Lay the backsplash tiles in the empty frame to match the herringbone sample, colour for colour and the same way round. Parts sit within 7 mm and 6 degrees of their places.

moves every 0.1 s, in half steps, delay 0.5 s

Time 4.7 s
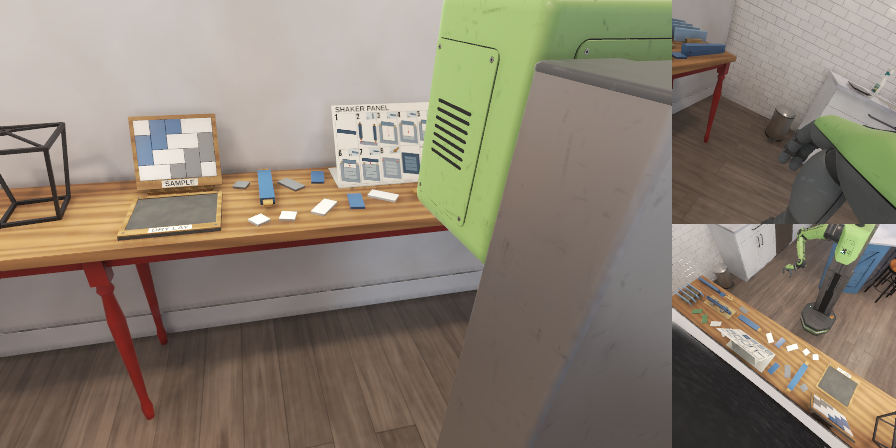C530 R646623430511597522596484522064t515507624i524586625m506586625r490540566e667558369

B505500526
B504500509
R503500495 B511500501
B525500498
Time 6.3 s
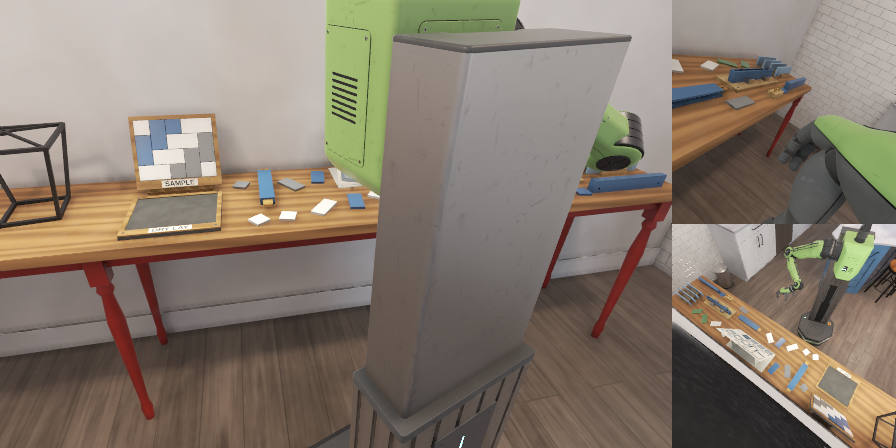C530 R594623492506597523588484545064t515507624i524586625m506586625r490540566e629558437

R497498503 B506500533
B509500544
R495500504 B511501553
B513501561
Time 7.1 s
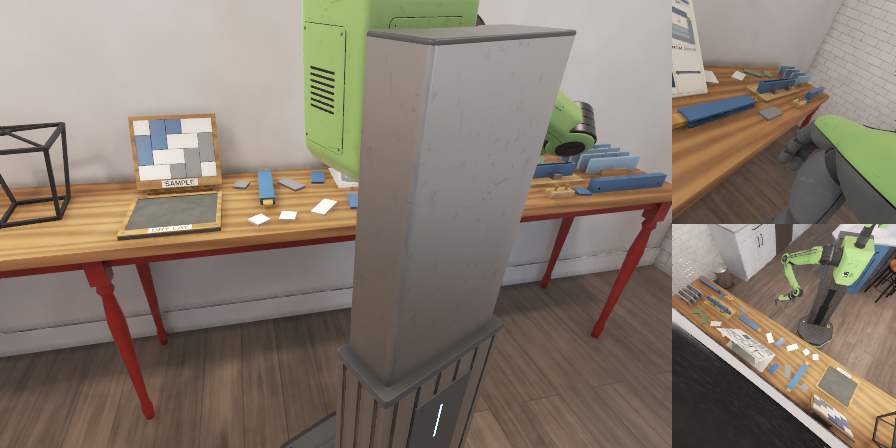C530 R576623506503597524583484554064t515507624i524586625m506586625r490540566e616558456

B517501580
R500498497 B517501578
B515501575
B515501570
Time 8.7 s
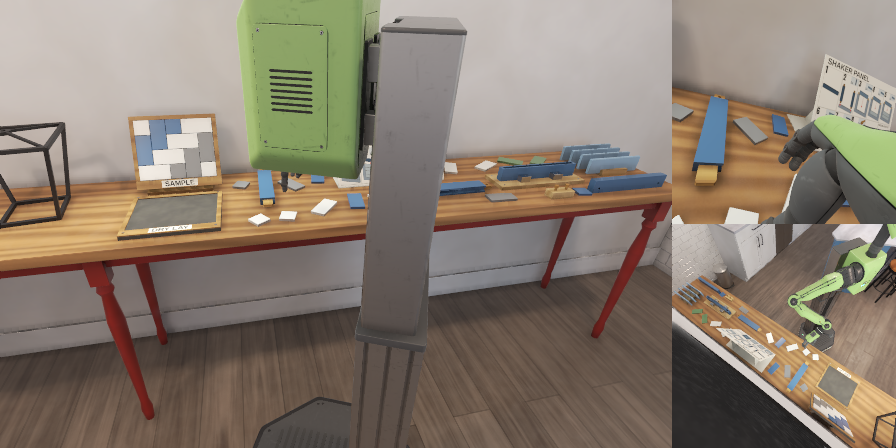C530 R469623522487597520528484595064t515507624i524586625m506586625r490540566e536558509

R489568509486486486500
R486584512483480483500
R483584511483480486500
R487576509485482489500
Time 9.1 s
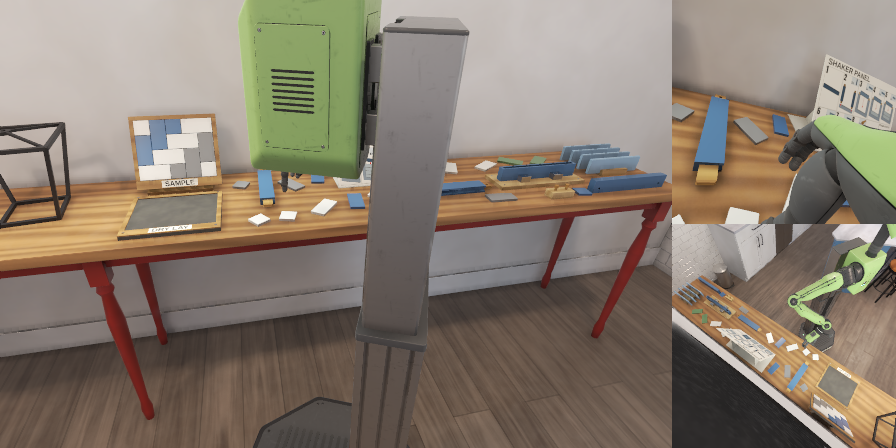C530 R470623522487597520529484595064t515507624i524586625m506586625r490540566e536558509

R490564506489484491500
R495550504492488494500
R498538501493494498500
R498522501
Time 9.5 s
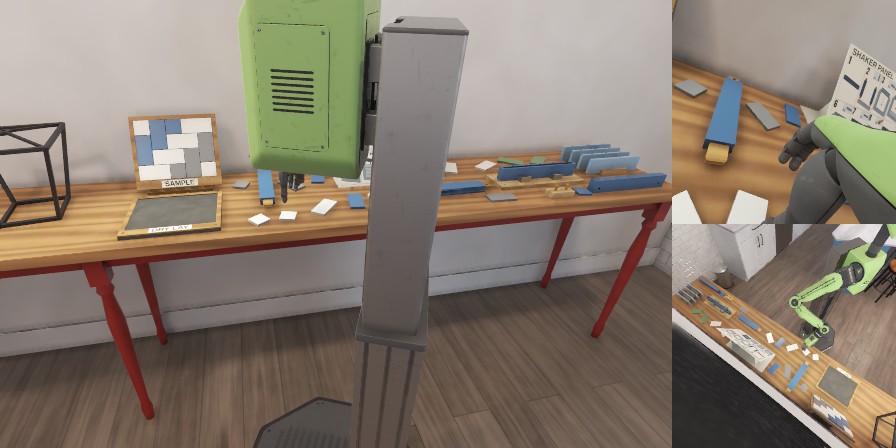C530 R468637524495599510517491598064t515507624i524586625m506586625r490540566e536569500

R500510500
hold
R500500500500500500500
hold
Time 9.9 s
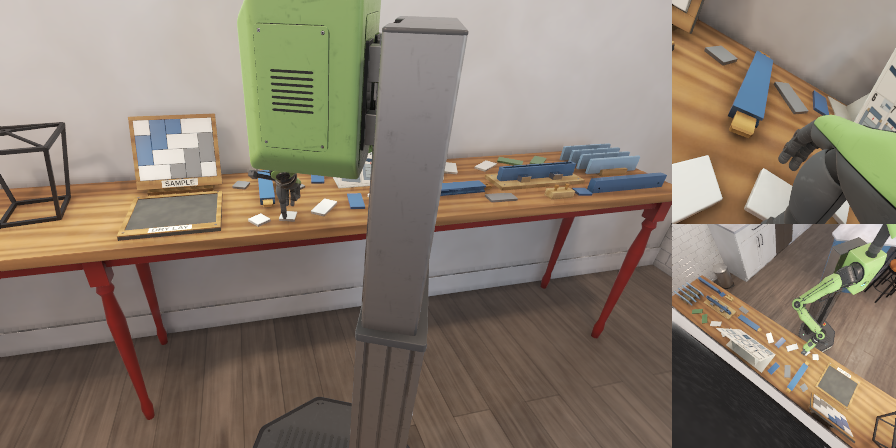C530 R466650525501600501507499600064t515507624i524586625m506586625r490540566e534576495

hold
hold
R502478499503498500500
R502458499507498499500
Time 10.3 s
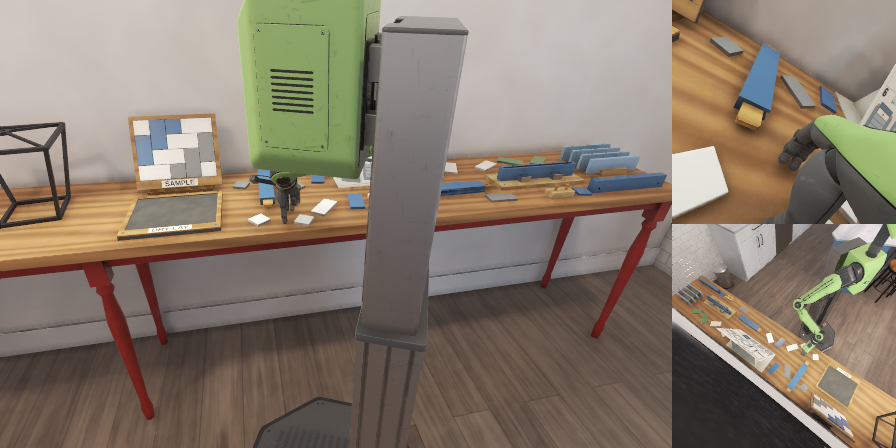C530 R466653525501600500506500600064t515507624i524586625m506586625r490540566e534577494

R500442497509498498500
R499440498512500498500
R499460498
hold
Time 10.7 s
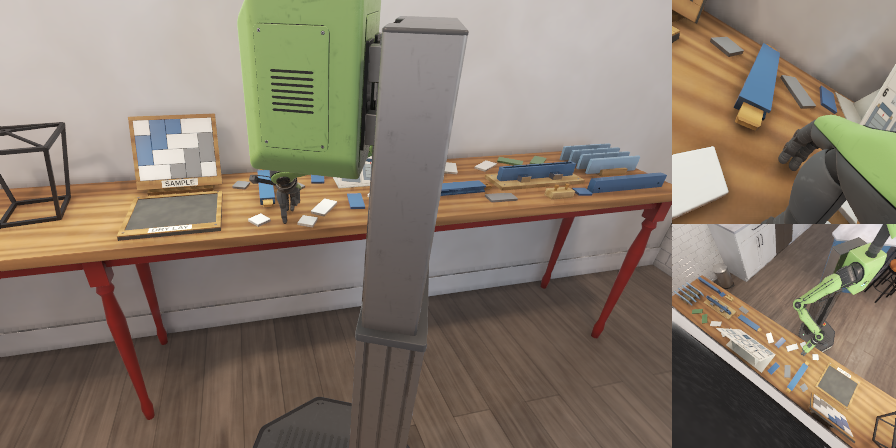C530 R466652525501600500506500600064t515507624i524586625m506586625r490540566e534576495

hold
hold
R535516486497512500500
R566534473494524500500
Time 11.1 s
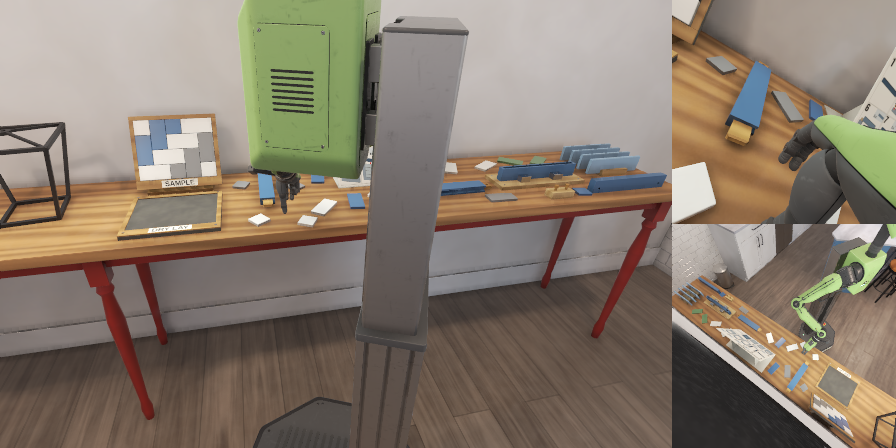C530 R466640525501600507505493600064t515507624i524586625m506586625r490540566e535570501

R576540469494528500500
R566538473494526500500
R543540482493518501500
R518540490494510502500
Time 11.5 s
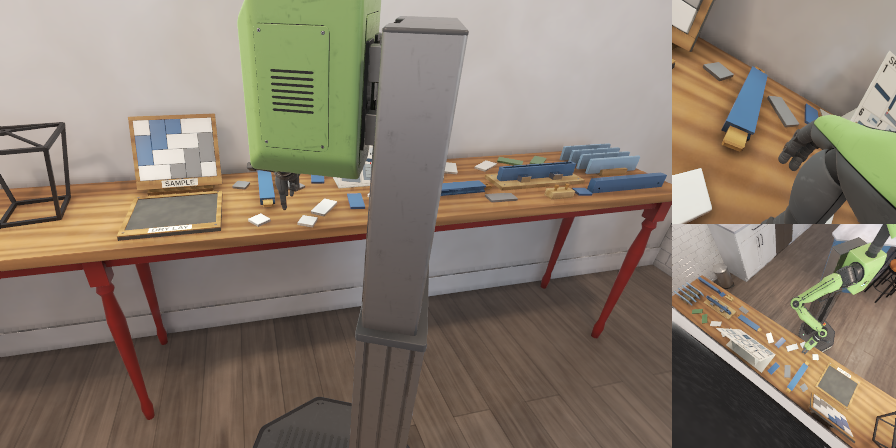C530 R469641524502600507509493599064t515507624i524586625m506586625r490540566e536570500

R505526496496504501500
R500512500
hold
hold
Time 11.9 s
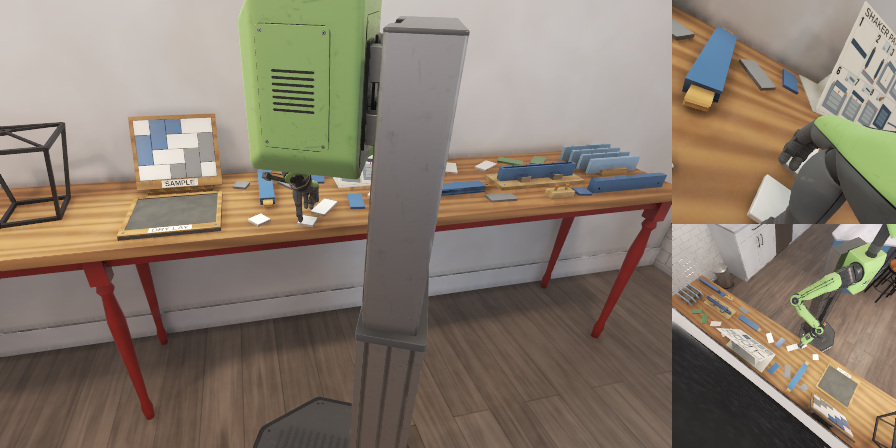C530 R482650518502600502526498596064t515507624i524586625m506586625r490540566e542571494

R500504500
R500506500
hold
hold
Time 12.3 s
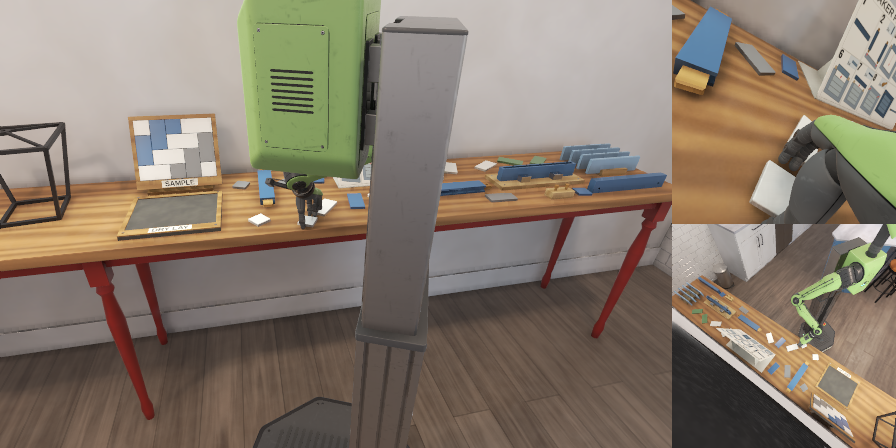C530 R483653518502600500528500596064t515507624i524586625m506586625r490540566e542573492

R500504500t500508500i500491500m500492500
R500502500t500512500i500488500m500488500
Ri500488500m500488500
R500504500t500503500i500499500m500499500
Rt501508499i500499500m500499499r500500498
Rt501513498i499496499m500496498r500500497
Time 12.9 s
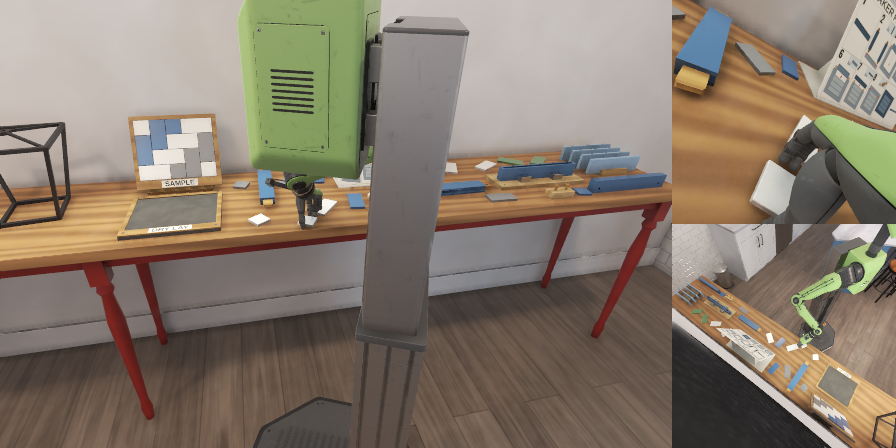C530 R483653518502600500528500596064t515508624i524586625m506586625r490540566e542573492

Rt501513498i499494499m500494498r500500497
R500502503t501514498i499492499m500491498r500500497
R500486503503498500500m500492499r500500497
R492468506506494500500r500500497
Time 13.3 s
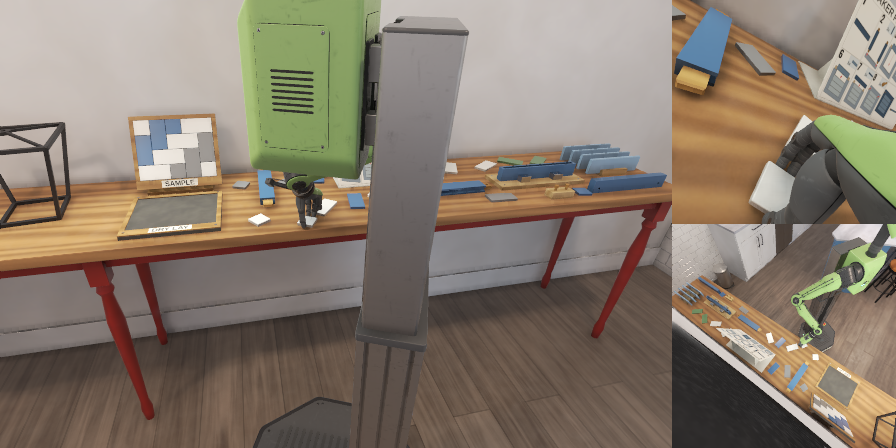C530 R483653517501600500528500596048t515515625i524578625m506578625r490540566e542573492

R471456519508488504500r500501497
R451450531511484507500
R433446544512480508500r500501498
R424444549514480507500
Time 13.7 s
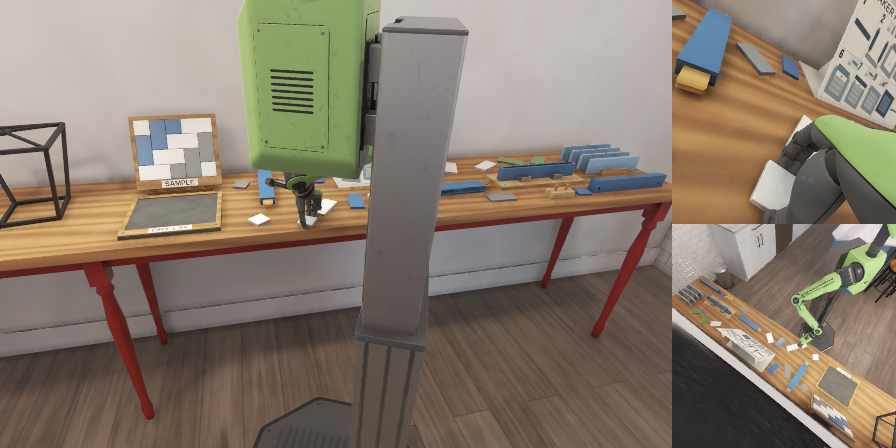C530 R483653517501600500528500596046t515516624i523577625m506577625r490540562e542572493

R421444552515480508500r500501498
R422444553515480508500
R422446553515480508500
R422446553513480510500
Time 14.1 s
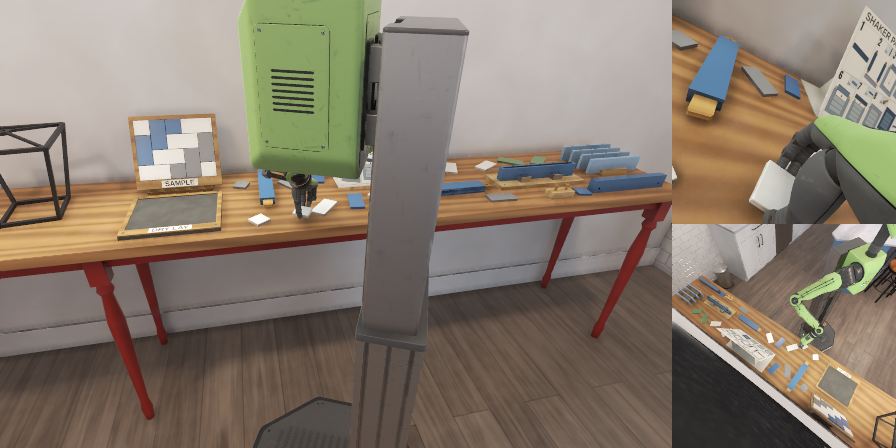C530 R475644523498600506519494598045t515516624i523576625m506576625r490541558e539566501

R422444553513480510500
R422444553513482510500
R422444553513482510500
R423444555512482511500
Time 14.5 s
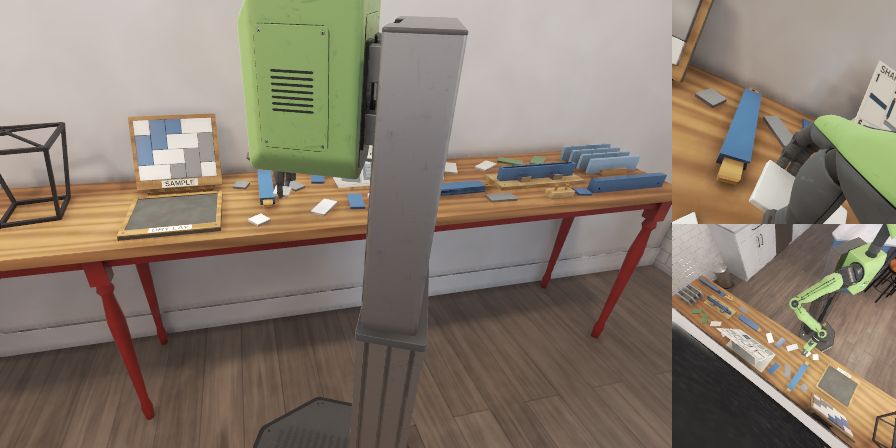C530 R458632534491598516504484599045t515516624i523576625m506576625r490542556e530562509

R426446552512482511500
R435450547511484509500
R461466531508490506500
R486484512
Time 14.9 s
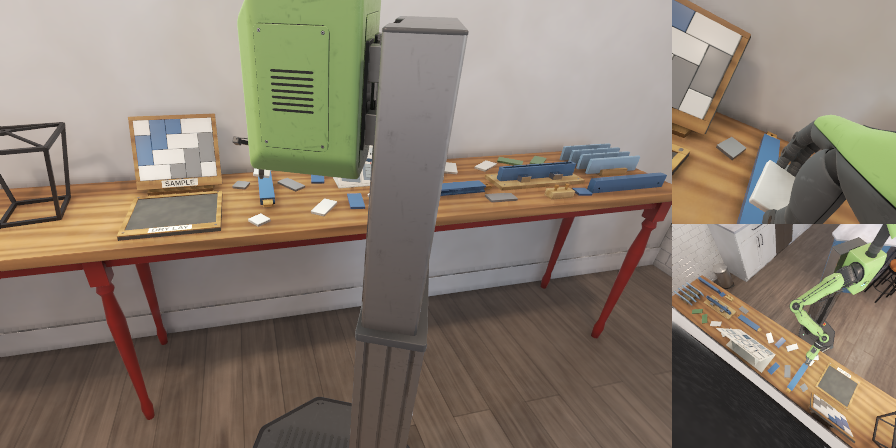C530 R441621546481595523492475596045t515516624i523576625m506576625r490542556e523559514

hold
hold
Rt500514498i500494499r500501500
hold
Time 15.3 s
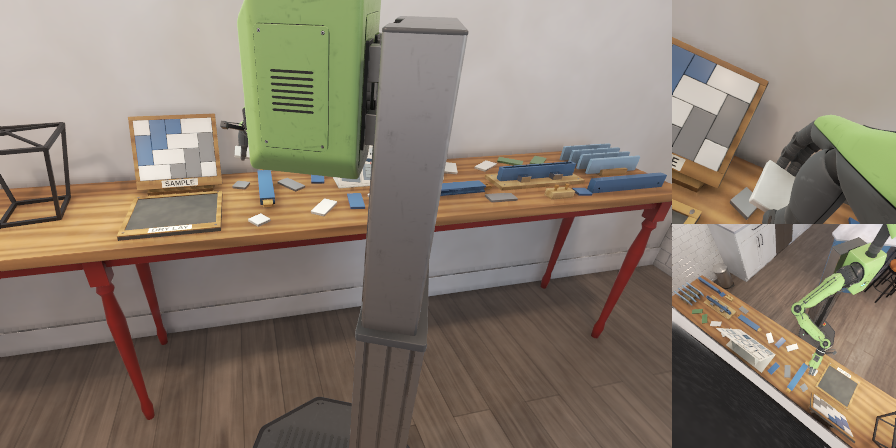C530 R426610556472592528482467593045t515516624i523576625m506576625r490542556e517559516

B501500504
B504500517
R497500497 B507500535
B510500552
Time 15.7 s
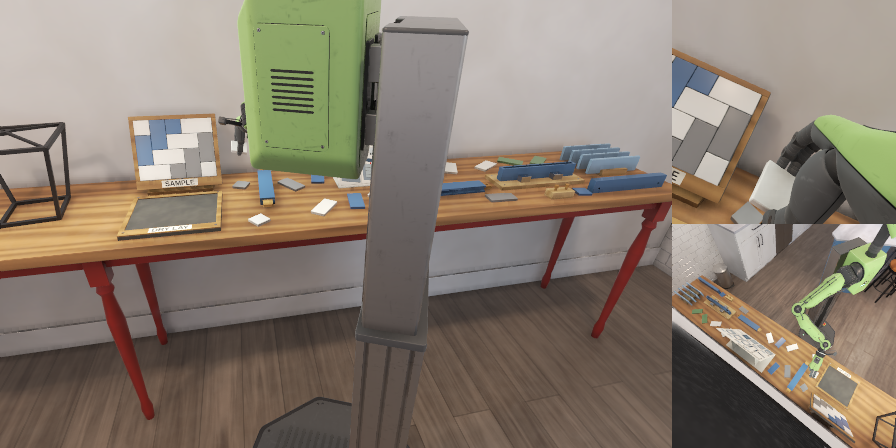C530 R425609557471592528482466592046t515516624i523576625m506576625r490542556e517558516

R492502496 B512501562
B513501565
R499498498500500500500 B513501562
B511501552
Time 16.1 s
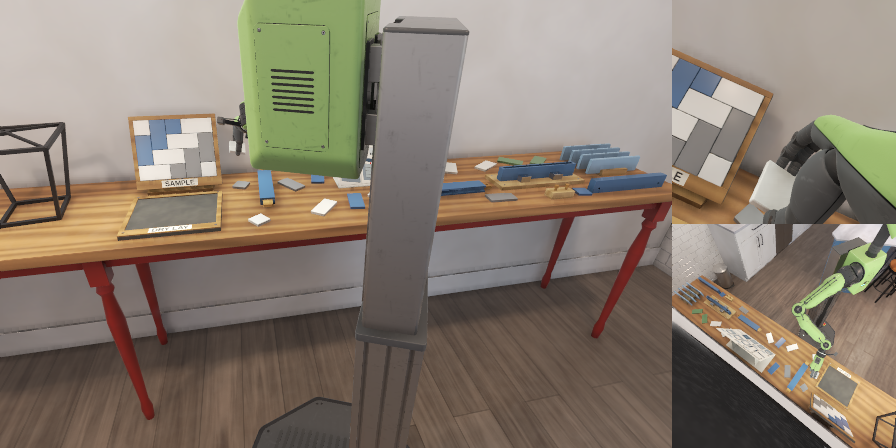C530 R420609555470591527479466592045t514516624i524576625m507576625r490543556e510558517

B508500538
R504500502 B504500520
B506500505
R505498503 B518500499
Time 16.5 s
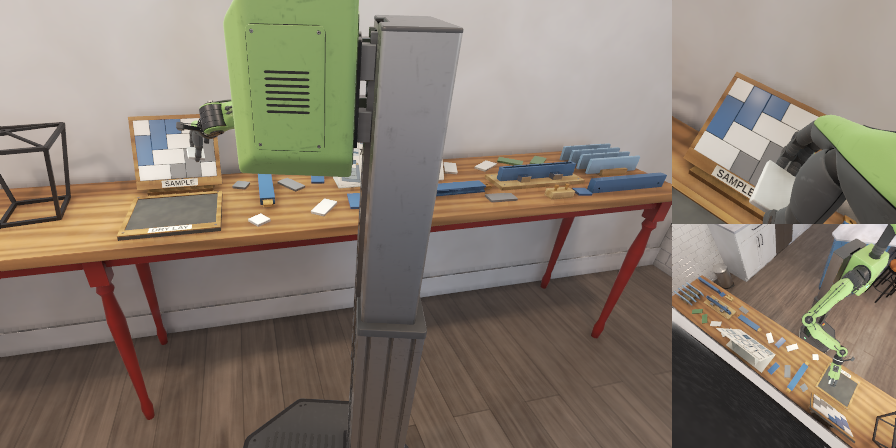C530 R387609536466592521463466586045t514516624i524576625m507576625r490543556e482559515

B534500498
R490504498 B546500499
B551500499
B549500499
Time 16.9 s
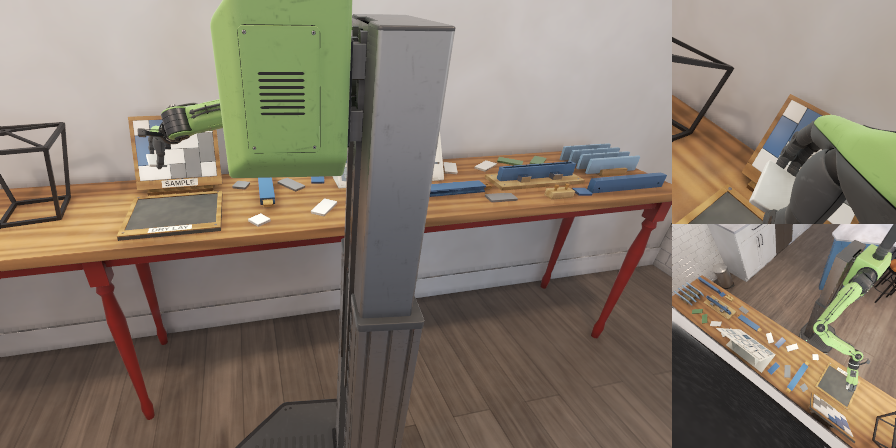C530 R371609524464592518455466582045t514516624i524576625m507576625r490543556e471559514

B539500499
B523500500
B508500496
B503500485
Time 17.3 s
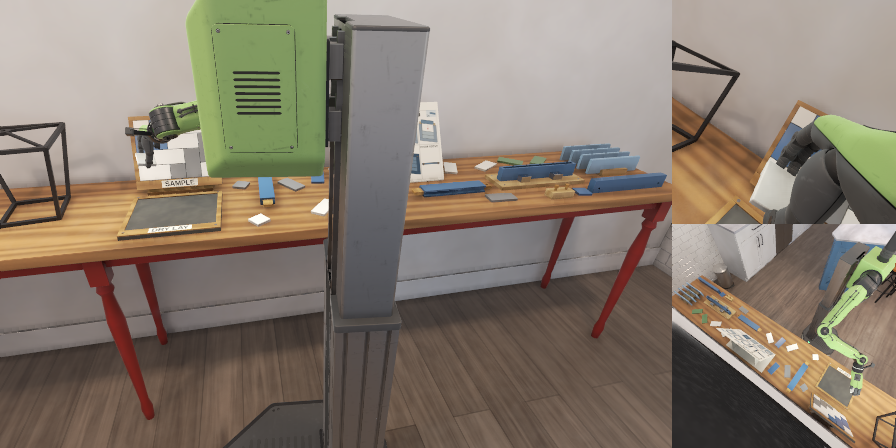C530 R357609524464591518455466582045t514516624i524576625m507576625r490543556e454558512

B504500471
R501500502 B506500468
B504500478
R496500498
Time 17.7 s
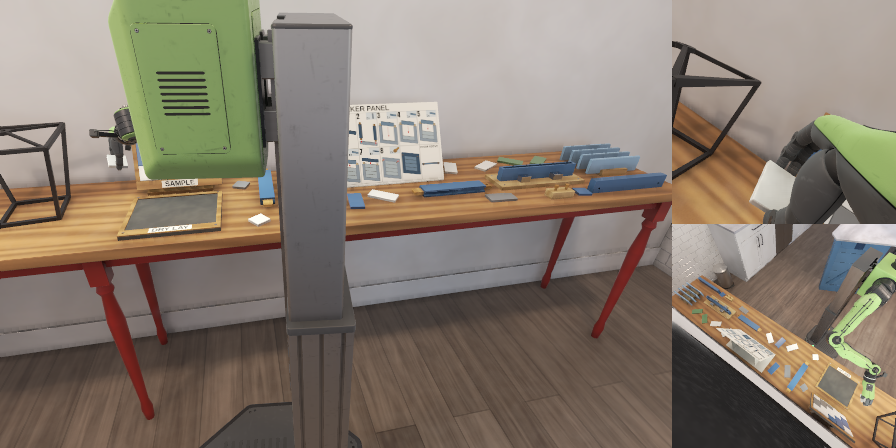C530 R342610522464592518455466583045t514516624i524576625m507576625r490543556e443559511

Rt502514498m499492498
hold
hold
hold
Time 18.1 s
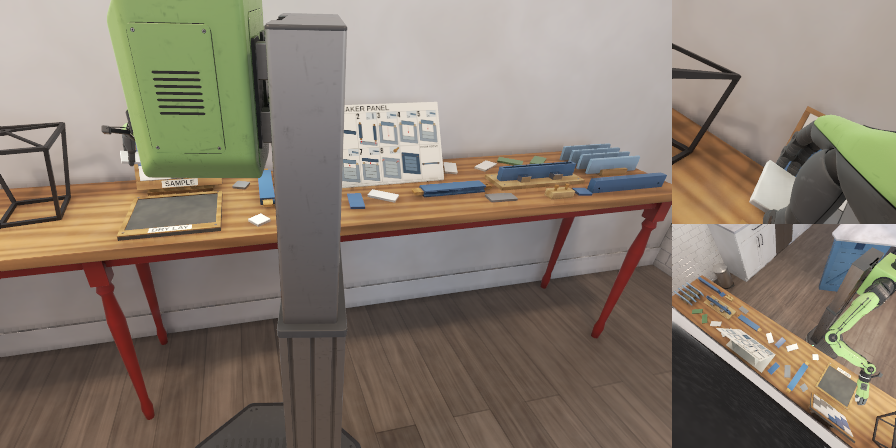C530 R351609531465592521461466586045t514516624i524576625m507576625r490543556e450558513

hold
hold
hold
R497534505495512494500
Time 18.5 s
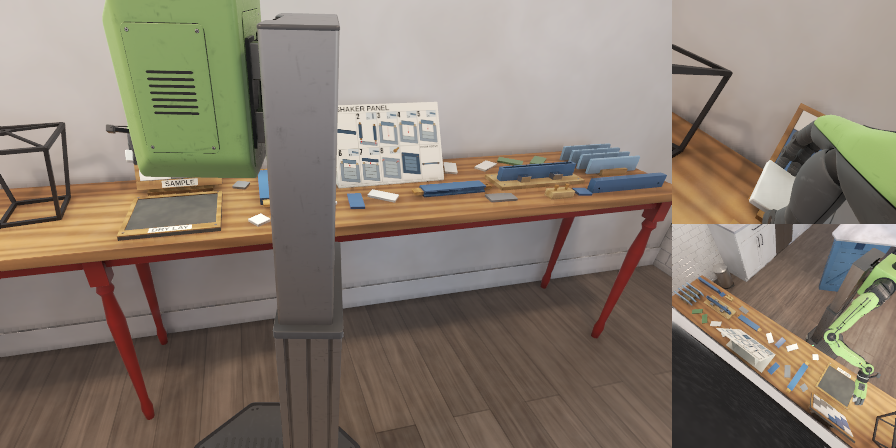C530 R352609532466592521462466586045t515516624i524576625m506576625r490543556e450559512

R491572511487522485500
R487592509482524479500
R487592509482522476500
R489592509482516473500t500515498
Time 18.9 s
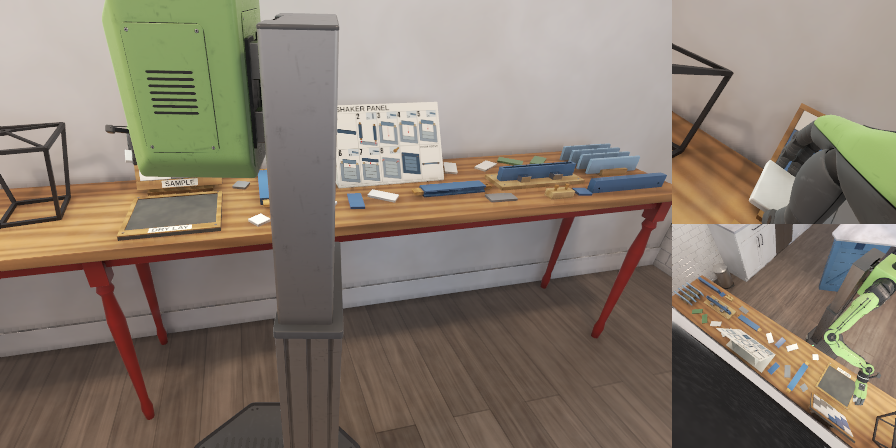C530 R352609532466592521462466586045t515516624i524576625m506576625r490543556e450559512

R491588508484510472500
R491576508485506476500
R492560506489502481500
R497532503492500488500
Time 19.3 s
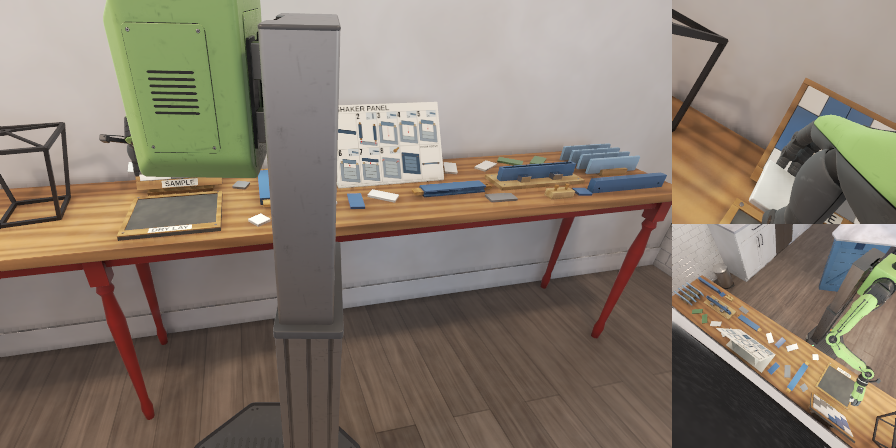C530 R350625533479597516472479593045t515516624i524576625m506576625r490543556e440577498

hold
R503498500
hold
R501500502
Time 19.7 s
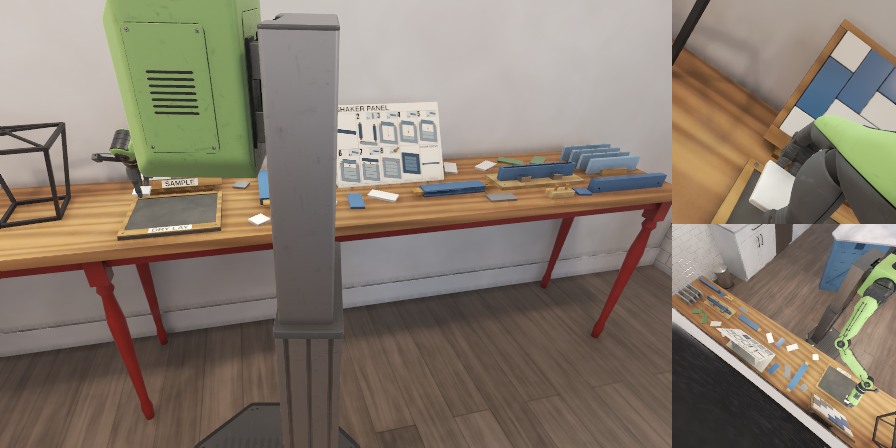C530 R348643535499600505476495597045t515516624i524576625m506576625r490543556e425583489

R501510502
R503518503498500501500
R501518502
R497512500498500501500
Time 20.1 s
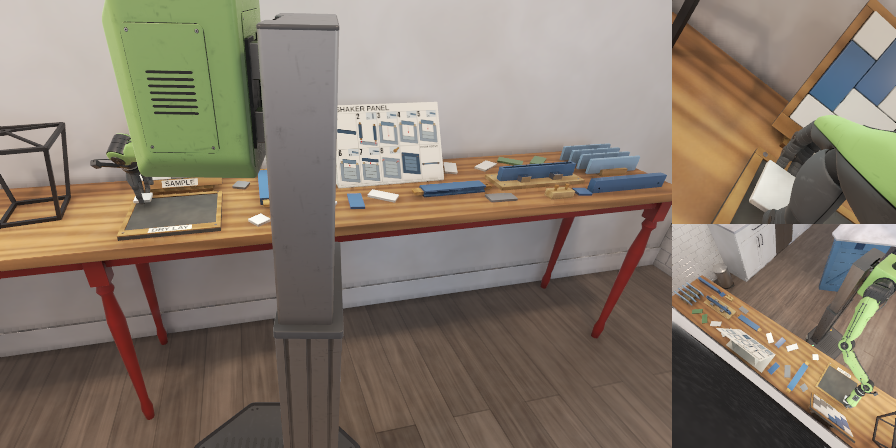C530 R348645535503600503476498597045t515516624i524576625m506576625r490543556e424583488

R496508498498500501500
R496504498
Rt499514498m500493498
R500500500
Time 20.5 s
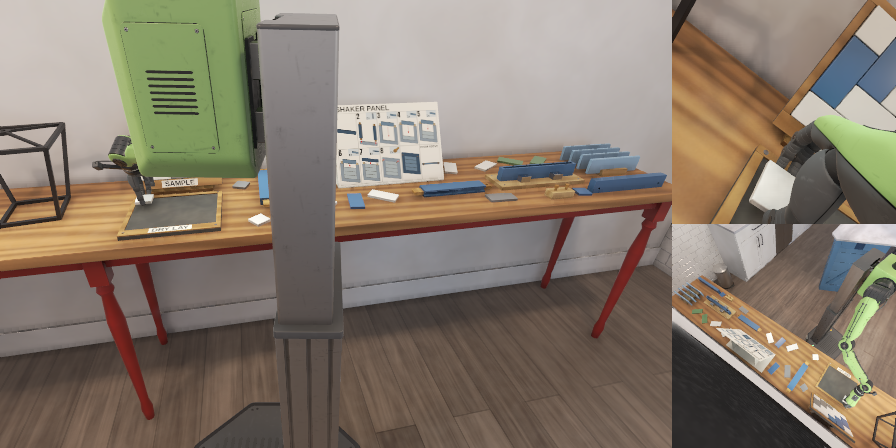C530 R349648535502600502476498597045t515516624i524576625m506576625r490543556e423583488

R500500500
hold
hold
R499500498
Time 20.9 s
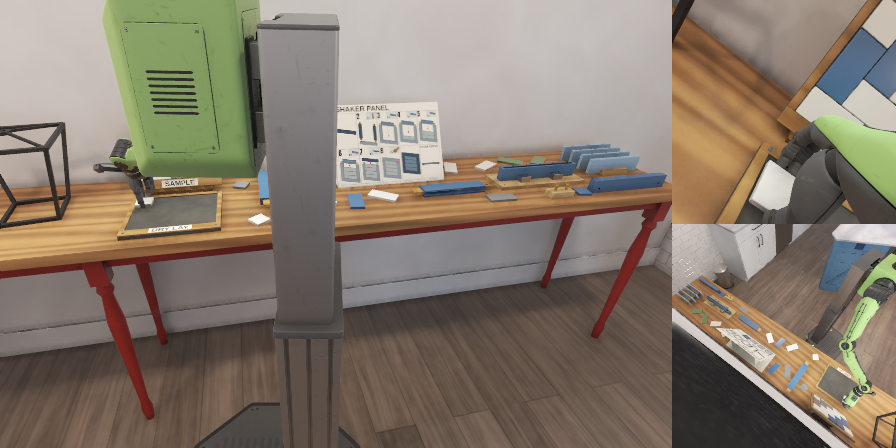C530 R348650535501600501475499597045t515516624i524576625m506576625r490543556e422583487

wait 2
R499500498500500500500
Rt502514498m500492498
R500498500
R500498500t501511499i500496500m500494499
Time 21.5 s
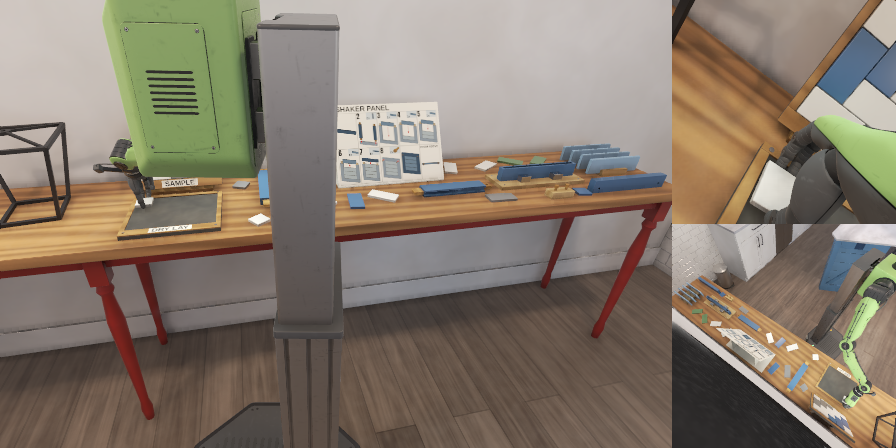C530 R348650535501600501475500597045t514516624i524576625m506576625r490543556e422583487

R500500500t500504500i500498500m500498500
R500502500t499499500i500501500m500501500
R499500498501498504500t499498500i500502500m500502500
R499498498504494507500t499497500i500503500m500503500
R499494498506488513500t500497500i500504500m500504500
R499492498507484518500r500499502
